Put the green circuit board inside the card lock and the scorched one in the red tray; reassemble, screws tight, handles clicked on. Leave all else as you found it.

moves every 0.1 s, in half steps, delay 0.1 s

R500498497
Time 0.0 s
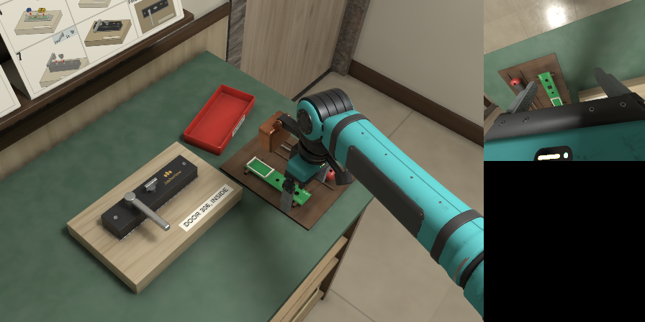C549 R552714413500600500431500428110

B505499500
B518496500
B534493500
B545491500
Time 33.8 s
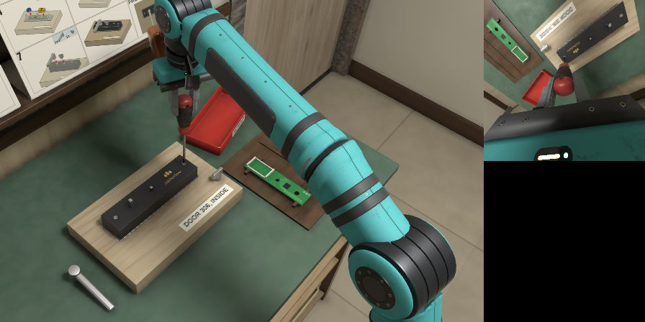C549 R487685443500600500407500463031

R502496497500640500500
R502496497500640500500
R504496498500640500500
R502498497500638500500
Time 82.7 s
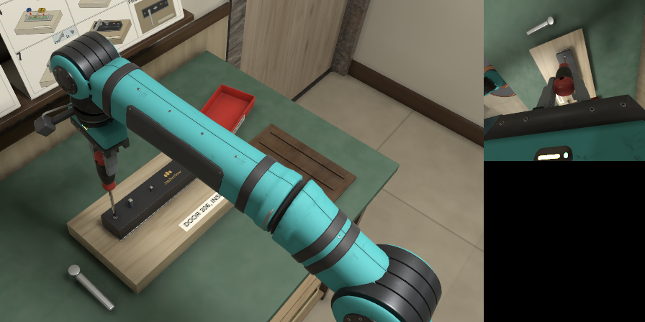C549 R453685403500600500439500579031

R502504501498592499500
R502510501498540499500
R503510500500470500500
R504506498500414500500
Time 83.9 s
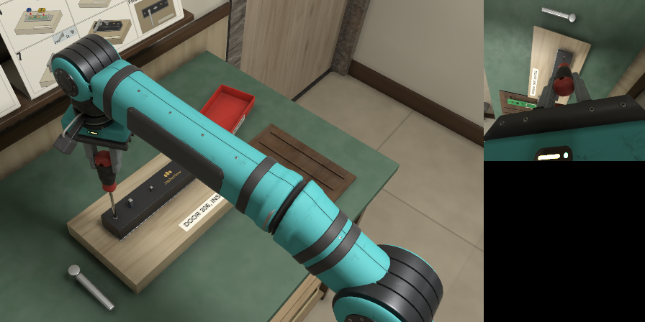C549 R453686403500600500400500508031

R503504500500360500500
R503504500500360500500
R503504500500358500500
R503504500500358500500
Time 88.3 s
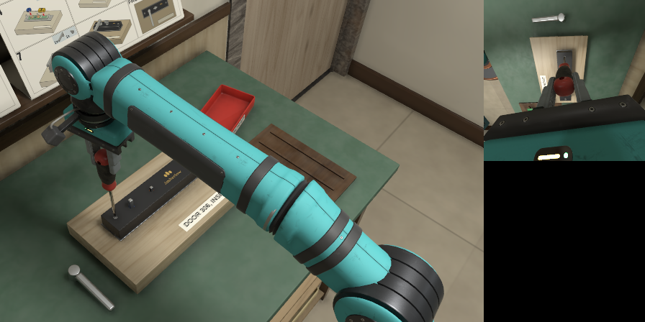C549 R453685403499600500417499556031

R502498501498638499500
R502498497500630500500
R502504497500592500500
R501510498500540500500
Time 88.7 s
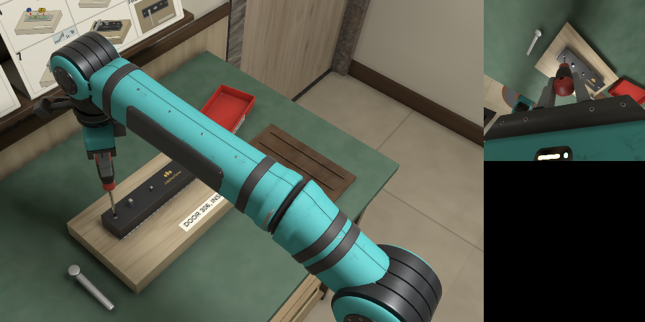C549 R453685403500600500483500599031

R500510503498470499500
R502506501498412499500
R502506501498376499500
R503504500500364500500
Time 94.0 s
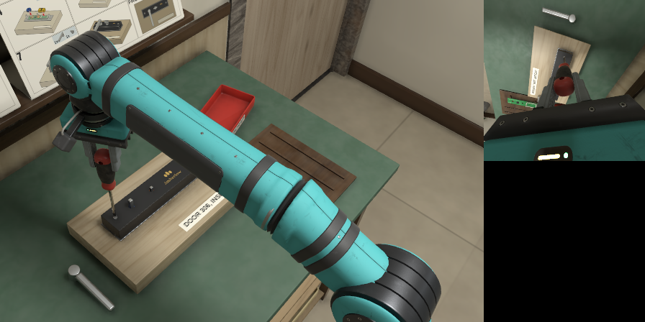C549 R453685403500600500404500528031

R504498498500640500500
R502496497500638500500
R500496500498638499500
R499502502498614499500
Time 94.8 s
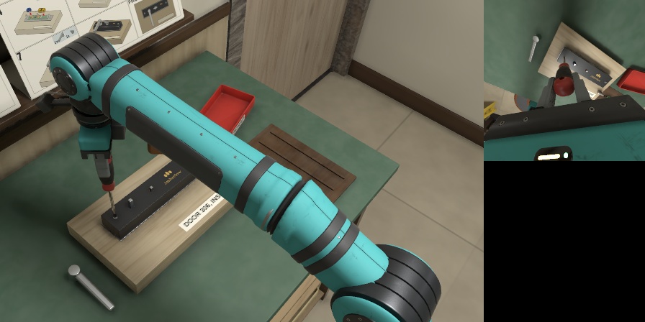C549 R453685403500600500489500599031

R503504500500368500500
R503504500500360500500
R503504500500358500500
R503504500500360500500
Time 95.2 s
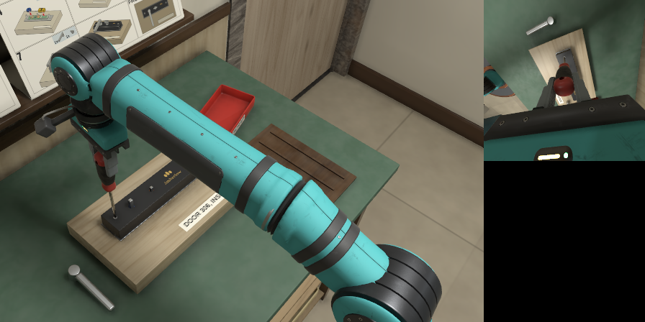C549 R453686403500600500424500564031

R503504500500360500500
R503504500500360500500
R503504500500358500500
R503504500500358500500
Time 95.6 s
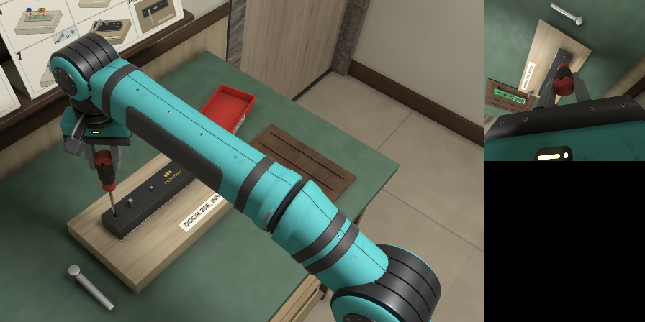C549 R453686403500600500401500487031

R503504500500358500500
R503504500500358500500
R503504500500358500500
R503504500500360500500
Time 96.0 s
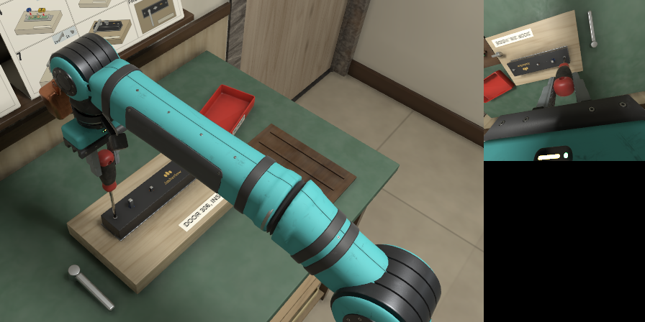C549 R453686403500600500443500418031

R501504498500360500500
R503504500500360500500
R503504500500358500500
R503504500500358500500
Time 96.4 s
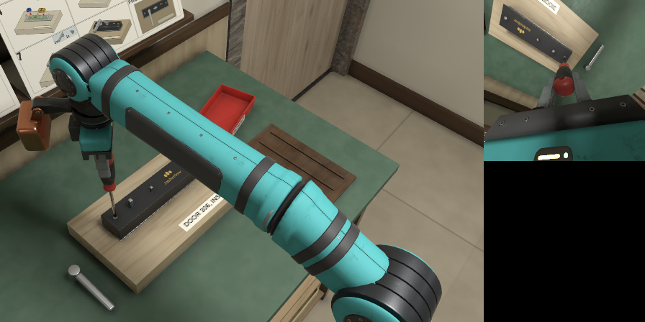C549 R453686403500600500522500402031

R500504500498358499500
R499504502498358499500
R500506500498358499500
R502506497500360500500
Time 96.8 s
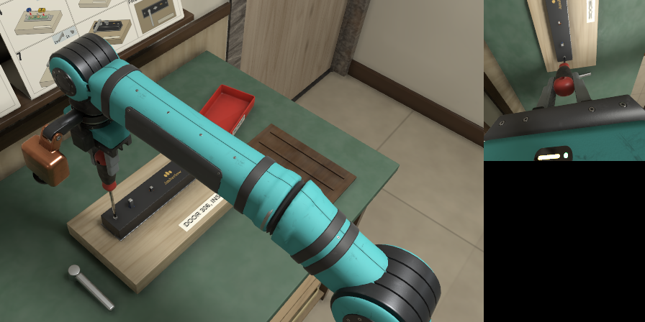C549 R453686403500600500587500451031

R502506497500360500500
R503506500500384500500
R502506501498428499500
R502506501498468499500
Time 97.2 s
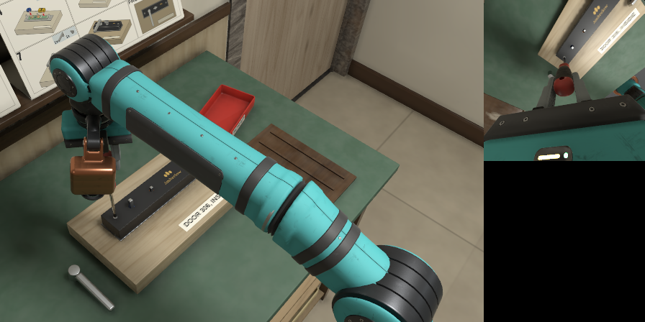C549 R453686403500600500597500524031

hold
hold
R501506498
R501504498
R501498498
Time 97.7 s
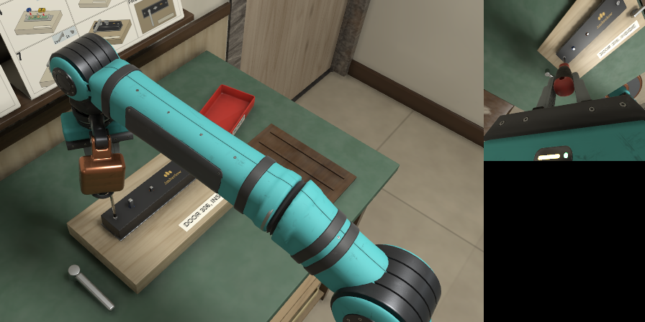C549 R453686403500600500595500531031

R504490501499506502500
R504490501499544502500
R506490502499590502500
R503492500500622500500
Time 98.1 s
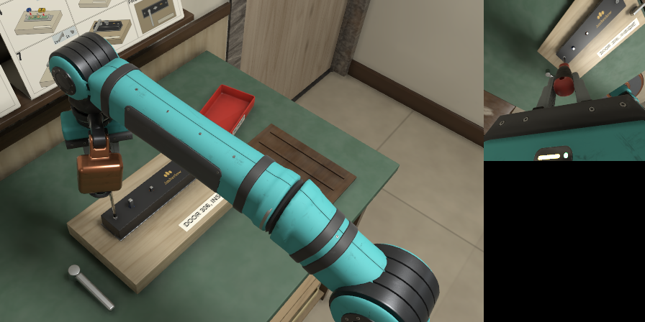C549 R453685403500600500597500524031

R503496500500636500500
R501496498500638500500
R503496495502638501500
R502496497502638501500
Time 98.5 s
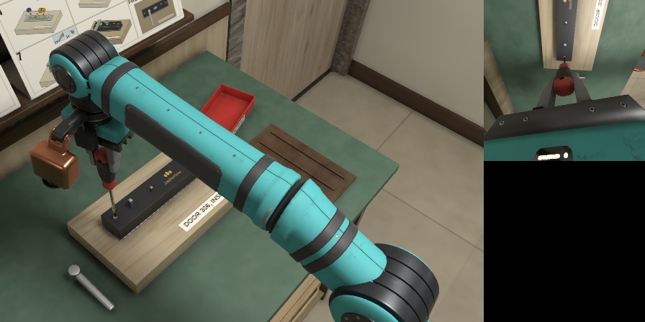C549 R453685403500600499587499450031

R503496500500638500500
R502496501500640500500
R502498501500640500500
R503496500500638500500
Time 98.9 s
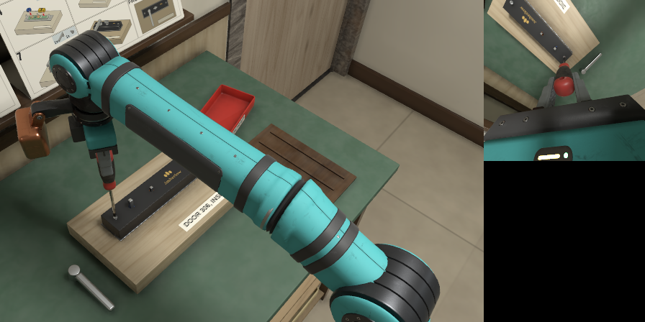C549 R453685403500600499522499403031

R505496496502638501500
R505496496502638501500
R506496499500640500500
R503496500500640500500
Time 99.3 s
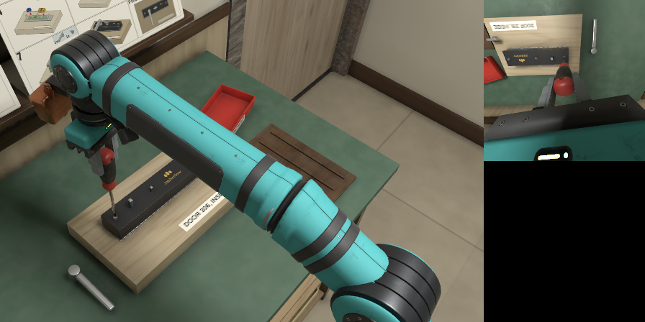C549 R453684403500600500443500418031

R503498500500638500500
R500498497501638498500
R500496497501638498500
R502498501498638499500
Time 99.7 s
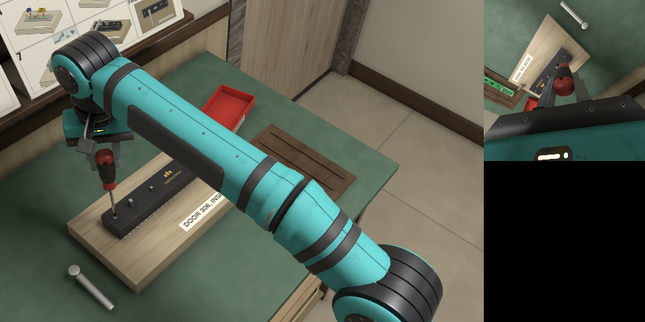C549 R453684403500600500401500487031

R501498498500638500500
R503496500500640500500
R501496498500640500500
R501496498500640500500
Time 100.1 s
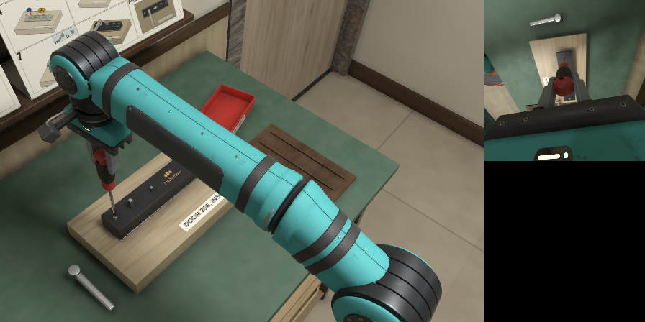C549 R453685403500600500423500564031

R500500503498630499500
R502504501498592499500
R504510501499540502500
R504508501499470502500
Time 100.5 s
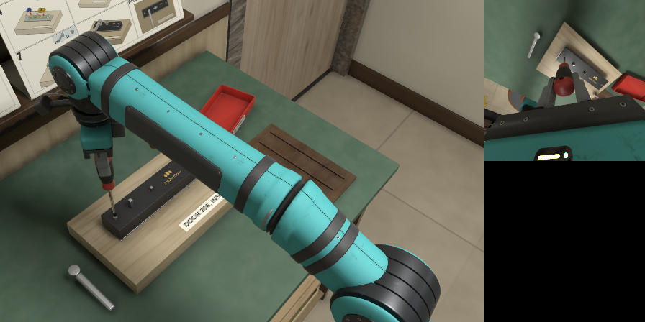C549 R453685403500600500489500599031

R503506500500414500500
R501506498501376498500
R500504497501364498500
R503504500500360500500
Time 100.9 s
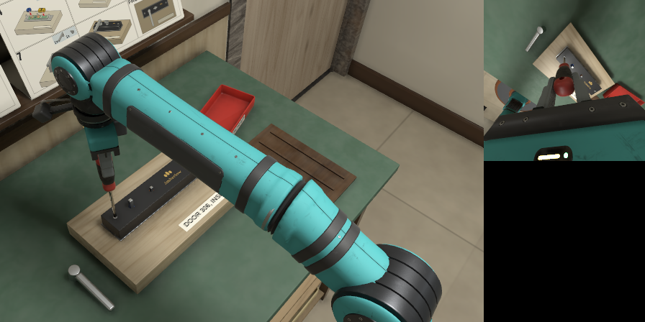C549 R453685403500600500456500590031

R503504500500360500500
R503504500500360500500
R503504500500360500500
R503504500500360500500
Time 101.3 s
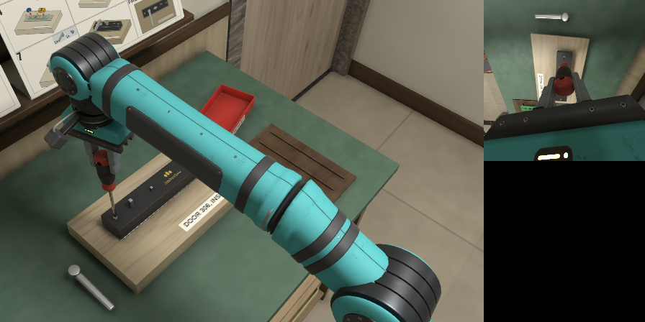C549 R453685403500600500404500528031

R503504500500360500500
R503504500500358500500
R503504500500358500500
R503504500500360500500
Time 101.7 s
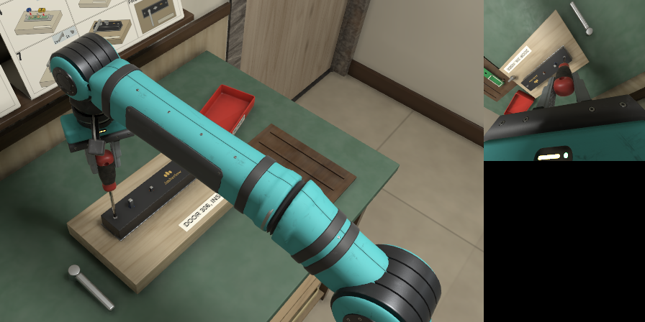C549 R453685403500600500415500448031

R503504500500360500500
R503504500500360500500
R503504500500360500500
R503504500500360500500
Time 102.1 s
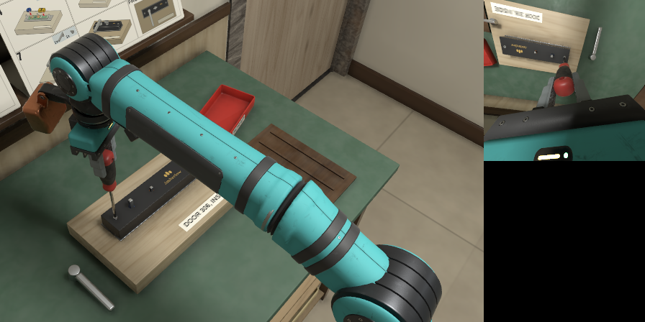C549 R453685403500600500481500402031

R503504500500360500500
R503506500500358500500
R500506503498358499500
R500506503498360499500
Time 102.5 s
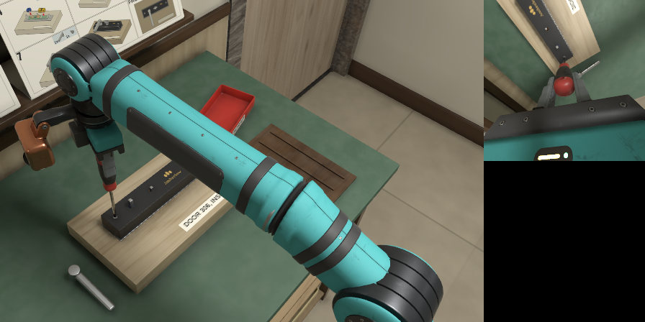C549 R453685403500600501560501420031

R500506503498360499500
R501506498500360500500
R501506498500366500500
R501506498500406500500
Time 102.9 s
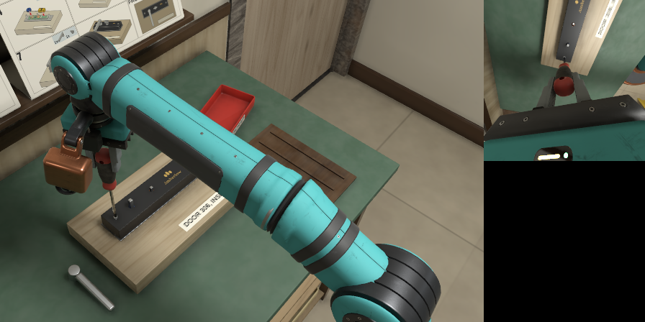C549 R453685403500600500600500490031

R501506498500450500500
hold
hold
hold
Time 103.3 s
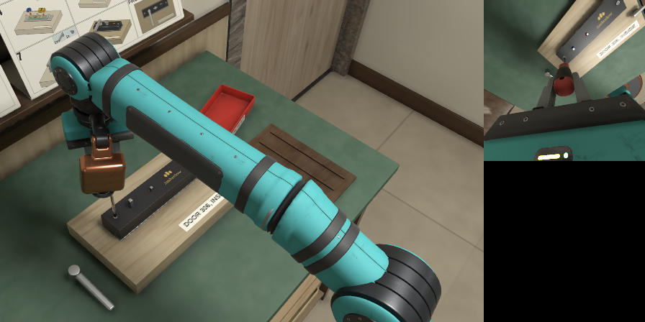C549 R453685403500600500595500531031

hold
R503486500
R507468500500504500500
R523450512497514500500
R544446524496530499500
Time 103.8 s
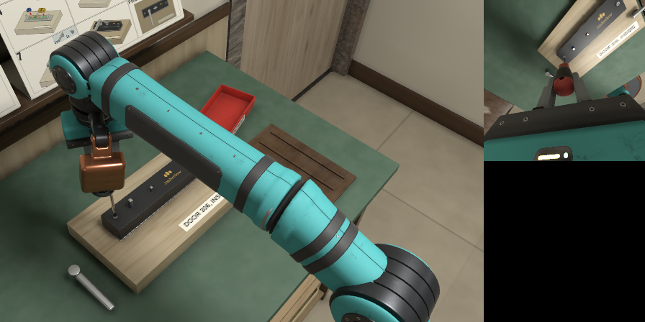C549 R453684403500600500595500531031

R570468543491548499500
R592492561487564498500
R606510569486574500500
R610518574484578501500
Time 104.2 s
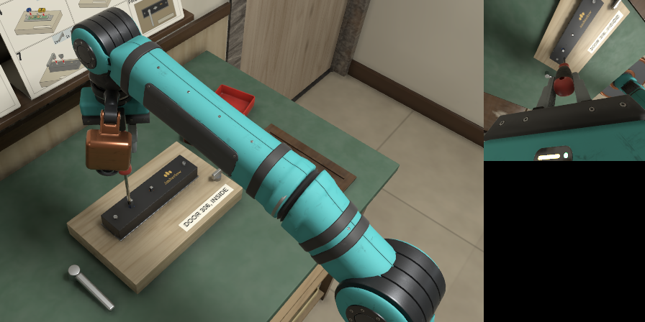C549 R463678409500600495600500507031

R609518571486578502500
R608518570488578503500
R610518569488578506500
R608520572488578506500
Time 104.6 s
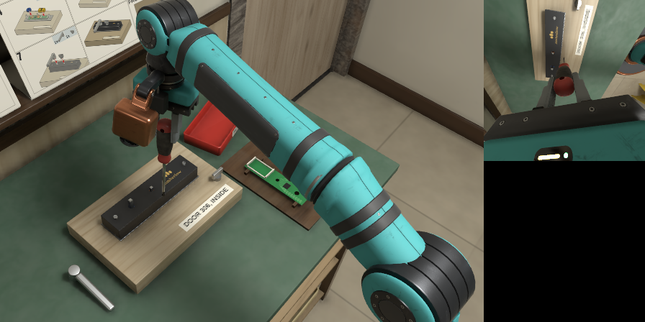C549 R481682421495599487592500461031

R610518574489578509500
R608520572490578510500
R608520572492578511500
R609518571493578513500
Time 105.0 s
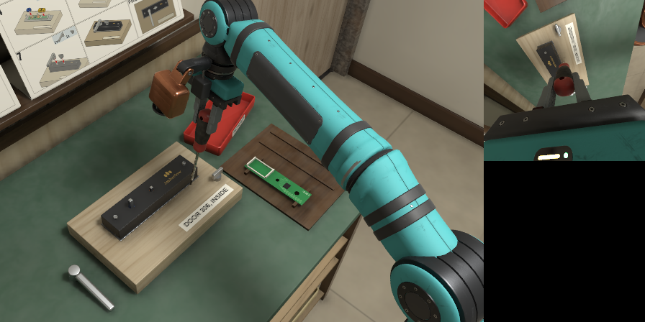C549 R500686434483597485564500424031

R610520574495578514500
R608520572498578513500
R610518574500578514500
R607518574501580513500
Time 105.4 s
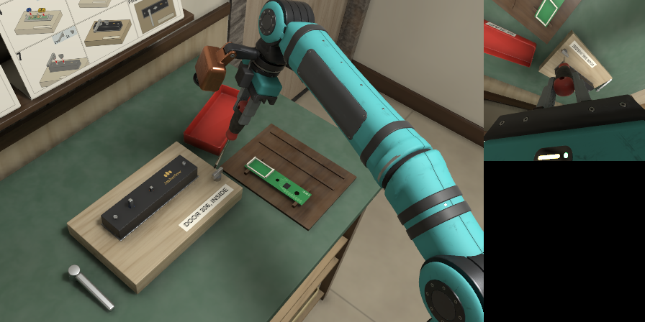C549 R519690447469595492523499403031

R611518575502580514500
R610520574505580513500
R612522578505578513500
R605526573506576512500
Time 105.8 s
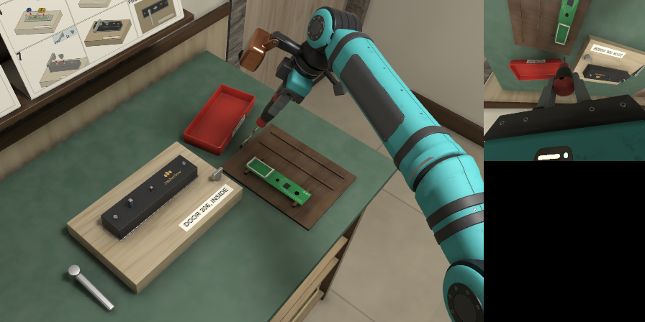C549 R538693460461592509475499403031

R588544556509564509500
R565560539508548506500
R536566521506528502500
R515558510
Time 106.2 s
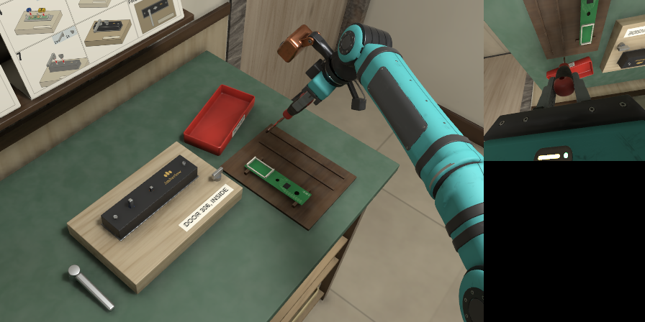C549 R554701470463589527440499420031

R502538501
R500516497
hold
hold
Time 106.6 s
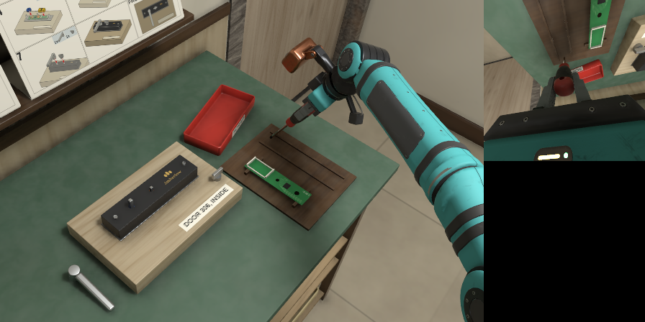C549 R556709472464588530435500424031

hold
hold
hold
R498496496
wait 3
R505500493500500500505
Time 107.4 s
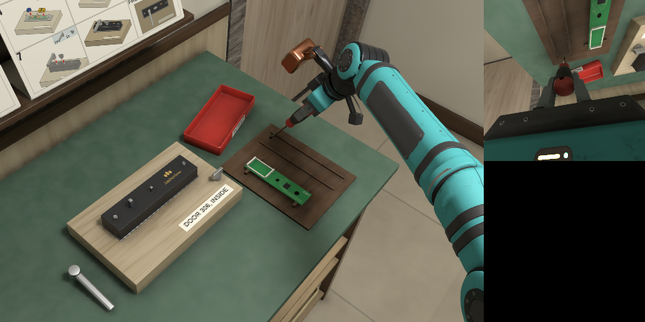C549 R556709472464588530435500424031

R511504488
R521514481
R530522472
R540536465
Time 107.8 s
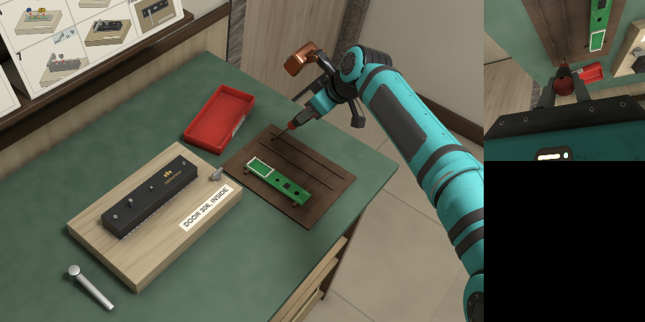C549 R558711470464588530435500424032

R546548459
R547560458
R546568459
R544574463
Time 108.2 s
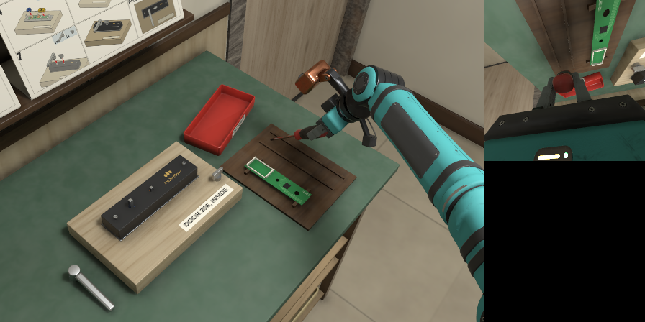C549 R565719464464588531435500424032

R539578466
R531578471
R525576476
R518570481
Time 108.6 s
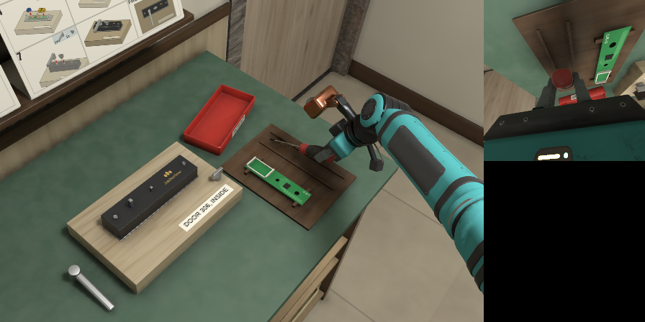C549 R571733458464588531435500424032

R514560488
R510546490
R506530492
R503516495
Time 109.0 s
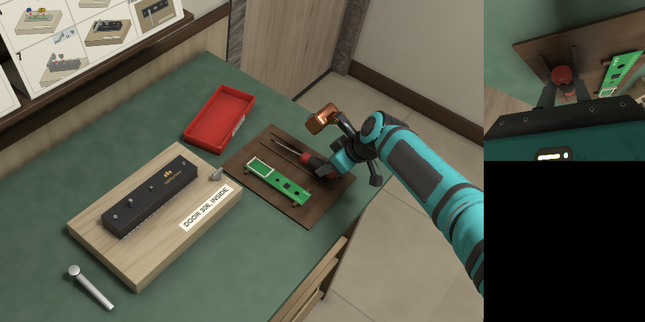C549 R574743457464588530435500424032

R500504497
hold
hold
R500502497500500500516
hold
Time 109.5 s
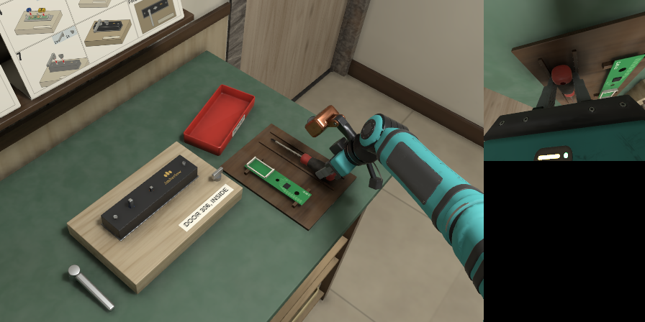C549 R574744456464588531435500424032

hold
hold
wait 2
R498484499
R495464497498502499500
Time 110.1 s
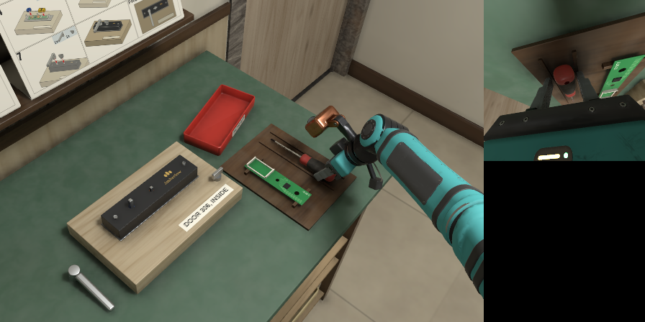C549 R574744456464588531435500424047

R480440493497510498500
R460428484496518495522
R430440474493530493500
R406458467491542491500
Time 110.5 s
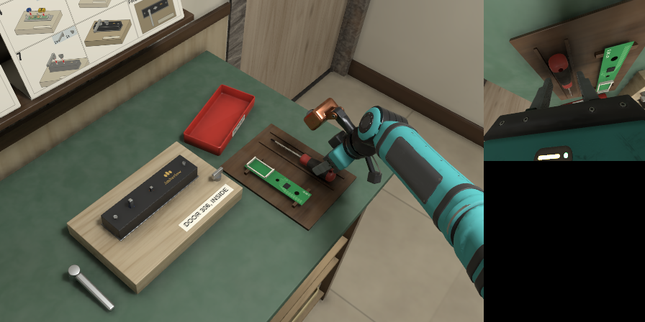C549 R571737456466589531432499427048

R389474462489550492500
R381480459487552491500
R380482458486552492500
R379484455486554492500
